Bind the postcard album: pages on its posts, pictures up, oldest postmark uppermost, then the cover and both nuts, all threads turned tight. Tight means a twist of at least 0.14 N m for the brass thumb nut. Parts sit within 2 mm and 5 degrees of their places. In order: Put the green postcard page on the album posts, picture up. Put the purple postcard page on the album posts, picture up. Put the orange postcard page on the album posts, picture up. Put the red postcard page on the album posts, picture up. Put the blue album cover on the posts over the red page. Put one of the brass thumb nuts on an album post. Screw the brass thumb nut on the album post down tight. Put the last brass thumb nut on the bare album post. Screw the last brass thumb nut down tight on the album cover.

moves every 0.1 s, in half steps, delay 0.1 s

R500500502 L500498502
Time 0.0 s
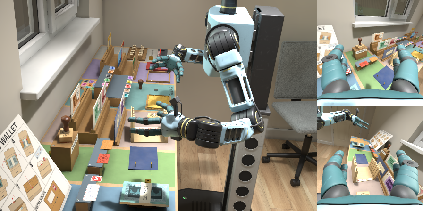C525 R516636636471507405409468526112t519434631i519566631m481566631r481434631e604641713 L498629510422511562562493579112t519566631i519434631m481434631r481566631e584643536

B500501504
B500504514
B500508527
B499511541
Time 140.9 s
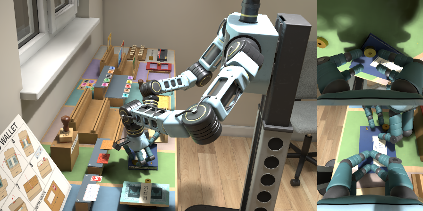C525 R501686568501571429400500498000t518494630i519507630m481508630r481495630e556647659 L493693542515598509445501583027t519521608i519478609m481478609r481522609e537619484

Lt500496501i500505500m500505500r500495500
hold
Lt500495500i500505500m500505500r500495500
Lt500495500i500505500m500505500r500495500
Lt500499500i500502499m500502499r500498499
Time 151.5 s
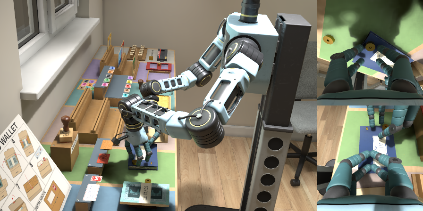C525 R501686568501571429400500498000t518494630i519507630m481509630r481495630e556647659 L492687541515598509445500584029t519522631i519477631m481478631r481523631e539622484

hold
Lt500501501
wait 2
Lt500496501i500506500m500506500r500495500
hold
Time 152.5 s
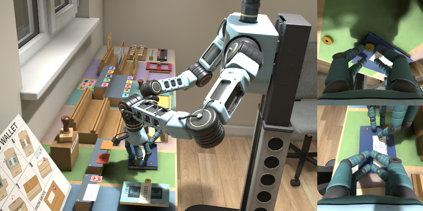C525 R501686568501571429400500498000t518494630i519507630m481509630r481496630e556647659 L492687541514599510446500584022t518519631i519480632m481485631r481516631e539622484

Lt500494500m500506500r500495500
Lt500498500m500506500r500495500
Lt500499499m500506500r500495500
Lm500505500r500495500
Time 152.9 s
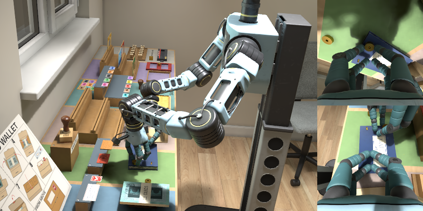C525 R501686568501570429400500498000t518494630i519507630m481509630r481496630e556647659 L492687541514599509445500584019t518516632i519480632m481492631r481511631e539622484

Lr500495500
L502504500t500496499i500507498m500505498r500495498
Lt500487496i500520492m500517490r500483491
Lt500480491i500532484m500528481r500473482
L502504498500512500500t501477489i500535480m500531477r500469478
L505504494500542500500
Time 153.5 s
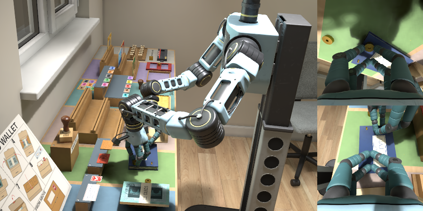C525 R501686568501571429400500498000t518494630i519507630m481509630r481496630e556647659 L492687541514599509445500583017t518514631i519482631m481496631r481506631e539622484

L505504489500578500500
L506502485500610498500t500479489i500534481
L504502482500632498500
L500502480500642498500
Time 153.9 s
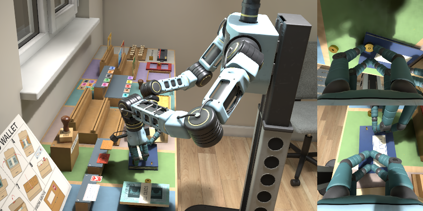C525 R501686568501570429400500498000t518494630i519507630m481509630r481496630e556647659 L493688540516599504477500597014t519513630i519483631m481496630r481506630e538622485

L496502479500646498500
L492502481500646498500e480482502
L488502485500648500500
L485502488500648500500
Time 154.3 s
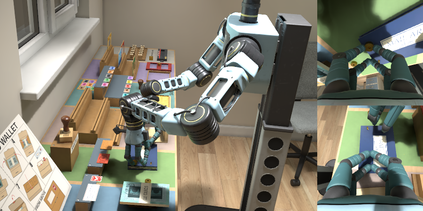C525 R501686568501571429400500498000t518494630i519507630m481509630r481495630e556647659 L493688537515598492546500589015t519513630i519482631m481496630r481506630e535620486

L483502494500648498500t500482492
L482500498500648498500i500524485m500531477
L482498502500648500500t500490495r500469478
L483498506500648500500t500506506i500497504m500500501r500498501
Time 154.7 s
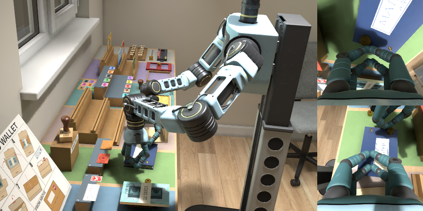C525 R501686568501571429400500498000t518494630i519507630m481509630r481496630e556647659 L489688534503598483599500515000t519503626i519493627m481496630r481506630e534617485

L485498510500648500500e502474484
L486500515500648500500t500503504i500498503e502472484
L488502517500646500500t500497501i500501502
L492502517500632500500i500501502
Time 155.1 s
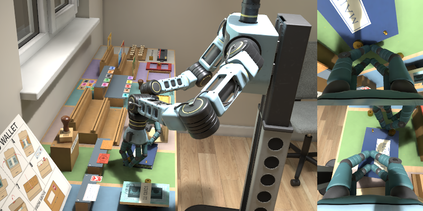C525 R501686568501571429400500498000t518494630i519507630m481509630r481496630e556647659 L486688535489598487577500436000t519509631i519494629m481494632r481507632e534613482

L496502514500590500500t500497499i500500501m500504498r500496498
R502502500 L501502508t500496498i500502499m500508496r500492496
Rr500502499 Lt500495498i500503499
hold
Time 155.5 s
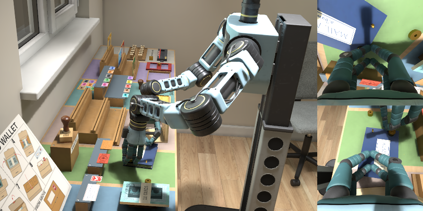C525 R501686568501571429400500498000t518494630i519507630m481509630r481496630e556647659 L484687538484599495528500404000t519507632i519495630m481494632r481506632e535611480

Lm500507497
Lt500496498i500502499m500506497r500493497
R502500500 L502498500500500500500t500497498
Lr500494497
Li500502499
L502500502m500506497
R502500502
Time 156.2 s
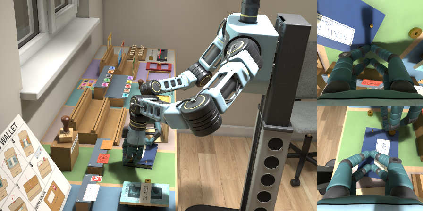C525 R501686568501571429400500498000t518494630i519507630m481508629r481495630e556647659 L484687538483599495526500403000t519507631i519494630m481494631r481506631e535610480

L502494502t500499499i500500499m500503498r500497498
L502482500t500507500i500492500m500494499r500506499
L502468500t500516500i500484501m500483500r500517500
L502454502t500517500i500482501m500481500r500519500
L502448502t500512500i500487501
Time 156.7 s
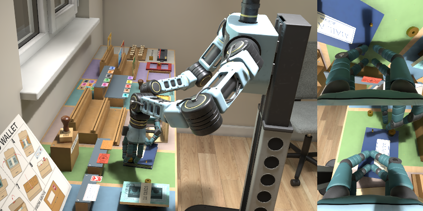C525 R501686568501571429400500498000t518494630i519507630m481508629r481495630e556647659 L484684537483599495526500403016t519517631i519485630m481485631r481515631e535610480

L502450502
L502462502m500497500r500503500
L502478502
Lr500499500
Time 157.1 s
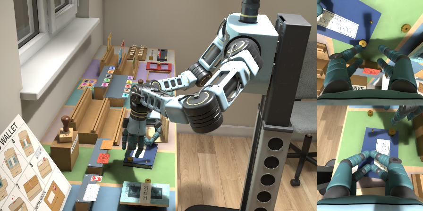C525 R501686568501571429400500498000t518494630i519507630m481508630r481495630e556647659 L484677538483599496526500404033t519525631i519475631m481474631r481526631e536607478

Lt500499500m500501500
hold
hold
L502498498500488500500t500498500i500504499m500504499r500496499
L504498496500476502500t500492498i500513497m500513497r500487497
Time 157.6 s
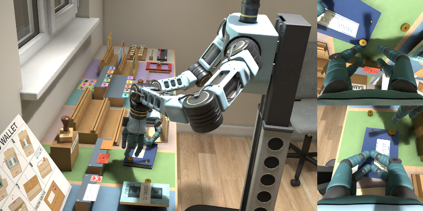C525 R501686568501571429400500498000t518494630i519507630m481508630r481495630e556647659 L484676538483599495526500404033t519524631i519475631m481475631r481525631e536607478

L504498496500466502500t500497500i500506499m500506499r500494499
L504498498500464500500t500491498i500513496m500514496r500487496
L504498498500474500500t500503501i500494501m500495501r500505501
Li500493502m500493502
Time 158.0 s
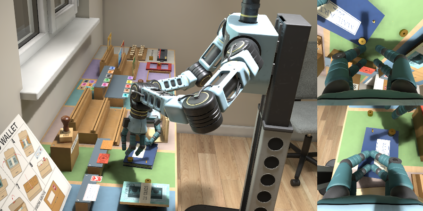C525 R501686568501571429400500498000t518494630i519507630m481508630r481495630e556647659 L484676537484598493543500410015t519517630i519486628m481486629r481514629e535607479

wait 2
Lr500502501
hold
R502494500 L497500508
R502482500 L488500515
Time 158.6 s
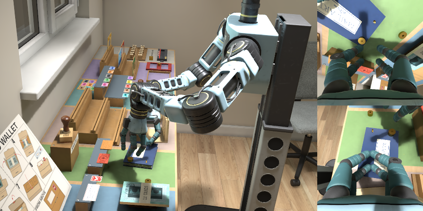C525 R501686568501571429400500498000t518494630i519507630m481508630r481495630e556647659 L485676536484598492547500412028t519522631i519478631m481478631r481522631e535607479

R503476506 L479498522
R504476517 L477498526
R504486519 L481504524
R504502515 L488514515
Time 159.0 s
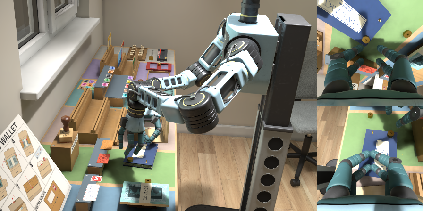C525 R501683569501571429400500498000t518494630i519507630m481509630r481495630e556647660 L482676539485598492547500412028t519522631i519477631m481477631r481522631e533609481

R503512506 L495528507
R502516502 L500540504
R502514500 L502546500
R502512500 L502542500
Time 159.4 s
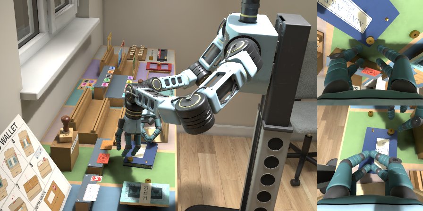C525 R501684570501571429400500498000t518494630i519507630m481509630r481495630e556647661 L480680541485598492547500412028t519522631i519477631m481477631r481522631e531611484

R502510500 L504534500
Rr500503499 L502524502
L504516502
hold
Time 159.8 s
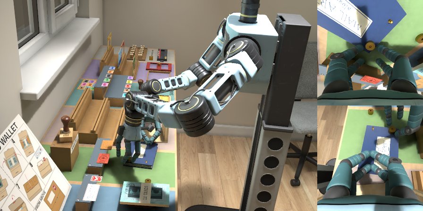C525 R501686570502571429400500498000t518494630i519507630m481508630r481495630e557647661 L480686541485598492547500412028t519522631i519477631m481477631r481522631e531614485

L502504500
hold
hold
Lt500496500i500504501m500505500r500495500
L502502500498498500500
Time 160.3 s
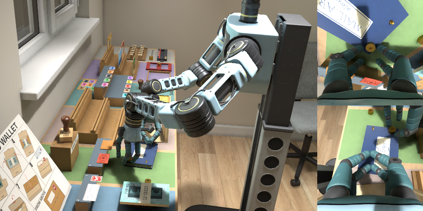C525 R501686570501571429400500498000t518494630i519507630m481509630r481495630e557647661 L480687541484598492547501412028t519522631i519478630m481477631r481522631e531614485

Lt500496500m500505500r500495500
Lt500501500i500505500m500505500r500495500
L502504498498500500500i500506500m500505500r500495500
Lm500505500r500495500
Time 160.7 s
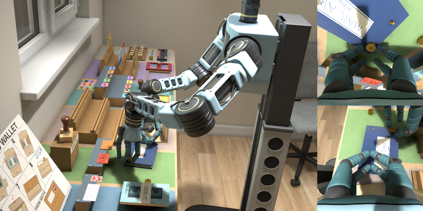C525 R501686570501571429400500498000t518494630i519507630m481509630r481495630e557647661 L480687541484598492547501412025t519521631i519479631m481484631r481516631e531614485

Lm500505500r500495500
Li500506500m500505500r500495500
Li500506499m500505500r500495500
Li500502499m500505500r500495500
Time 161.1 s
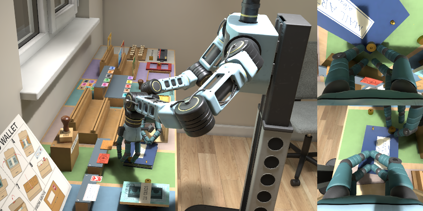C525 R501686570501571429400500498000t518494630i519507630m481509630r481495630e557647661 L480687542484598493547501412025t519521631i519481632m481489631r481511631e531614485

Lm500505500r500495500
Rm500496499 Lt500496499i500508498m500506498r500494498
L502504500498506500500t500493498i500512497m500508496r500492496
L502504502498528500500t500493498i500513496m500509495r500491495
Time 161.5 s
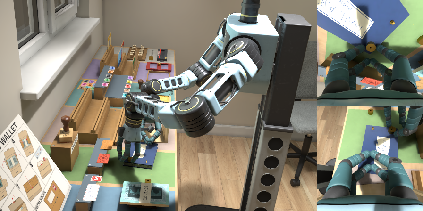C525 R501686570501571429400500498000t518494630i519507630m481509630r481495630e557647661 L480687541484598492547501412024t519521631i519481631m481493631r481507631e531614485

Rm500497499 L499502508498556500500t500493498i500511496m500510495r500491495
L501502510498576500500t500492498i500512496m500511495r500489495
L501502510498582500500t500492498i500513496m500512494r500488494e501484490
L503502508500562500500t500491497i500514495m500513493r500487493e499486494
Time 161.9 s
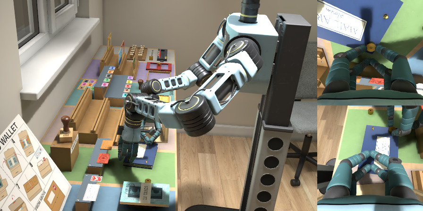C525 R501686570501571429400500498000t518494630i519507630m481508630r481495630e557647661 L479688543483598497519500402016t519518630i519486630m481494630r481506630e531613484

Li500515495m500515493r500486493
Lt500490497i500516494m500516492r500485492
L502502498t500489496i500517493m500517491r500484491
Lt500488496i500518492m500518490r500482490
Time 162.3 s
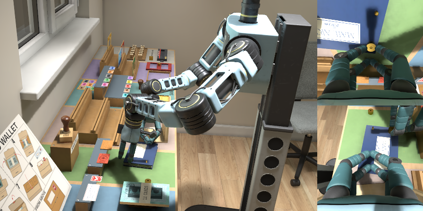C525 R501686570501571429400500498000t518494630i519507630m481508630r481495630e557647661 L479688544483599501498500400015t519518630i519486630m481495630r481506630e531611483

Lt500488495i500520491m500519489r500481489
L502502500498512502500
L504502502498532502500t499486495i500522490m500521488r500479488
L503502506498552502500t499486495i500523489m500522487r500478487
L505502507500562500500t500485494i500525488m500523486r500477486
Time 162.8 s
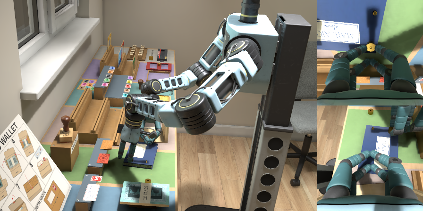C525 R501686570501571429400500498000t518494630i519507630m481508630r481495630e557647661 L479687544482598502492500400015t519517630i519486630m481495630r481505630e532611483

L503502506500554500500i500526487m500524485r500476485
L504502504500536500500t500484493i500527486m500525484r500475484
Lt500483493i500528485m500526483r500474483
Lt499482492i500529484m500527482r500473482
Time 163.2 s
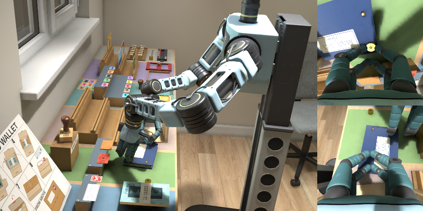C525 R501686570501571429400500498000t518494630i519507630m481508630r481495630e557647661 L480688545484598506465500406014t519517630i519486630m481495630r481505630e532610483

L502502498i500530483m500528481r500472481
Lt500481491i500531482m500529480r500472480
L502502500498504500500i500531481m500530479r500471479
L502502502498522500500
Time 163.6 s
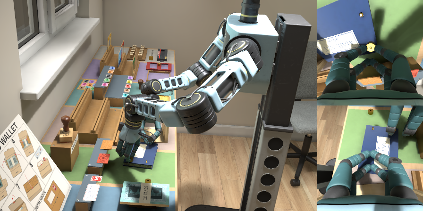C525 R501686570501571429400500498000t518494630i519507630m481508630r481495630e557647661 L480688545484598507461500408014t518517630i519487630m481495630r481505630e532610482

L504502504500542500500
L506502505500558502500
L507502505500562502500
L506502503500546502500
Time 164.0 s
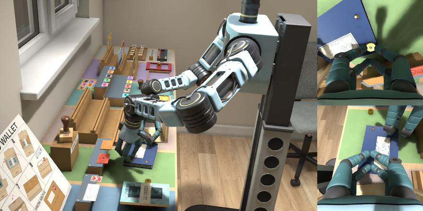C525 R501686570501571429400500498000t518494630i519507630m481508630r481495630e557647661 L480688546485599509448500414014t519516629i519487630m481495630r481505630e532610482

L504502502500526500500
L502502500
hold
hold
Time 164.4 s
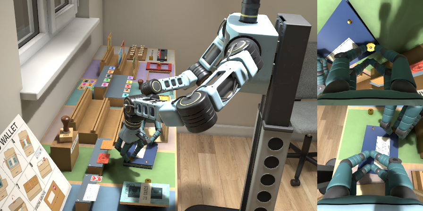C525 R501686570501571429400500498000t518494630i519507630m481508630r481495630e557647661 L481687547488598512429500429014t519516629i519486630m481495630r481505630e532609482

hold
L504502500500522500500
L506502503500544500500
L508502503500560500500
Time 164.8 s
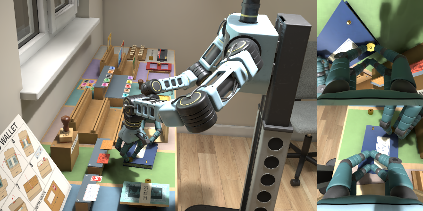C525 R501686570501571429400500498000t518494630i519507630m481508630r481495630e557647661 L481687547489599513425500434014t519516629i519486630m481495630r481505630e532609482

L508502503500562502500
L506502503500546502500
hold
hold
